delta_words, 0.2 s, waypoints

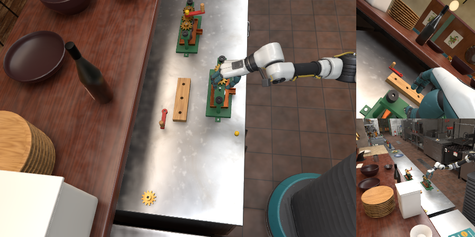R 76 912 588, -33 94 -2, -94 -33 2, 36, tips 15 21 124, 24 72 125, 6 72 125, -10 40 66, -21 39 60. Base. Camera 1078, -10 89 44, 99 11 0

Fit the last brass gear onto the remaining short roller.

R left 5 up 1 near 48 tipaway 1 cw 2 open 1t500500500i500500500m500500500r500500500l501500499 B500500500
